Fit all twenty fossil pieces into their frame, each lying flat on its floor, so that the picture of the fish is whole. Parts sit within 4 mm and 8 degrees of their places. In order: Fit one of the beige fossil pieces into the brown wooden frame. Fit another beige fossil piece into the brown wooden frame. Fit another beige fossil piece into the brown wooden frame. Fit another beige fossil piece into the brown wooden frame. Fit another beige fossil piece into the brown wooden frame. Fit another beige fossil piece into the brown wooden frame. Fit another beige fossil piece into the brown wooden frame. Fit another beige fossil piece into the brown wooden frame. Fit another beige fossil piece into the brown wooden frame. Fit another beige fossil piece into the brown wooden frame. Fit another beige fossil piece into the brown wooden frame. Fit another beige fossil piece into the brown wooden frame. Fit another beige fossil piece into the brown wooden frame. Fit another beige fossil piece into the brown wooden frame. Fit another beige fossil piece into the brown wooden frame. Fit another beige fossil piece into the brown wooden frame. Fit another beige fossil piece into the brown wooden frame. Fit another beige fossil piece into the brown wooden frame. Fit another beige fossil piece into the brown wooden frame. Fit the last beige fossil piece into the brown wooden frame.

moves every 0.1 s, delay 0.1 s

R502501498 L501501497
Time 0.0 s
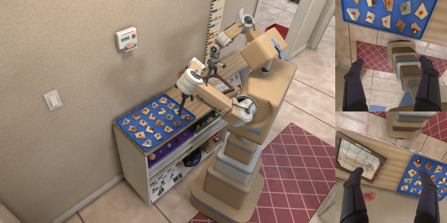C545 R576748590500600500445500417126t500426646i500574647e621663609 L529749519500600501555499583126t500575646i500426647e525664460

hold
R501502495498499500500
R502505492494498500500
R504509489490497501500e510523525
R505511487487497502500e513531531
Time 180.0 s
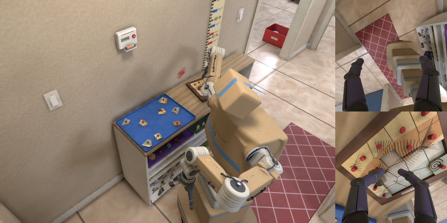C545 R584801647500600500599500484031t500476646i500524647e582703588 L520773389499600500469500595126t500575646i500426647e558696344

L502501499 B550524501
B546522501
B541520500
B533517500
B524512501
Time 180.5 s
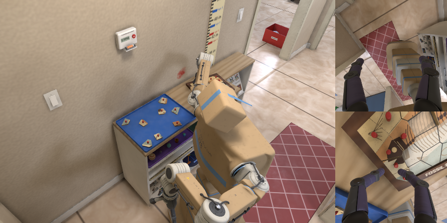C545 R566801630500600500599500484031t500476646i500524647e562704570 L502773372500600500469500595126t500575646i500426647e538696326

B515507501
hold
R502501499
hold
hold
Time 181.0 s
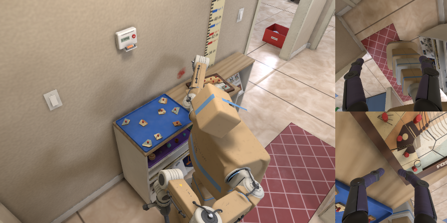C545 R559802623500600499599500484031t500476646i500524647e556704564 L495772365499600500469500595126t500575646i500426647e533696320

hold
hold
R503500496
hold
hold
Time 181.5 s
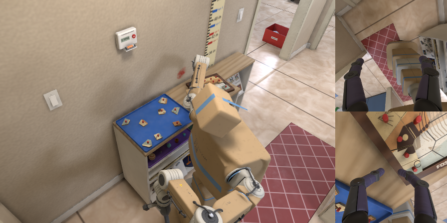C545 R559801623500600500599500484031t500476646i500524647e556704564 L495772365499600500469500595126t500575646i500426647e533696320

hold
R498501494500502500500
R493501491500504500500
R482501485500508500500
R470501479500512500500 L503501499
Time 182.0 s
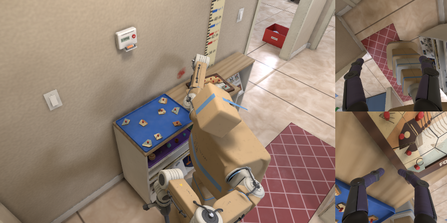C545 R556801622500600500598500480031t500476646i500524647e556702564 L495772365499600500469500595126t500575646i500426647e533696320

R460502473500516500500
R456501470500519500500
R454501469500519500500
R454501469500519501500
R456501470499519501500
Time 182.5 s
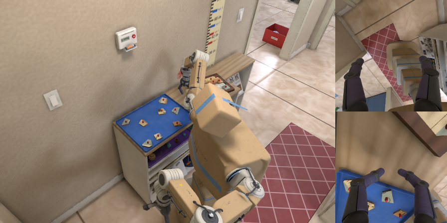C545 R534802608501600501588500452031t500476646i500524647e553694561 L495772365499600500469500595126t500575646i500426647e533696320

R455500470499519501500
R454500470499519500500e472516510
R455500470500518500500e470519511
R454500469500519500500
R454500470500519500500
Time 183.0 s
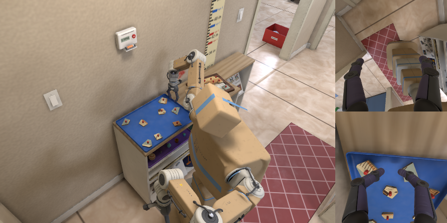C545 R509802594500600501567500426031t500476646i500524647e548695562 L495772365499600500469500595126t500575646i500426647e533696320

R454501470499519500500
R455501470499518500500
R454500469500519500500
R455500470501519501500
R454500469501519501500
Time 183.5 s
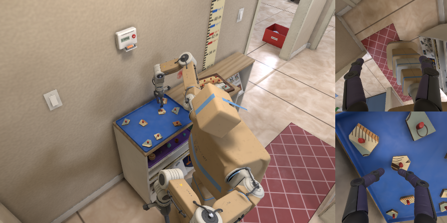C545 R484802579501600500539500408031t500476646i500524647e536701565 L495772365499600500469500595126t500575646i500426647e533696320

R457499471500517501500
R471500479500513500500
R485500487500508500500e468527496
R493500492501504501500
R494499493501503501500
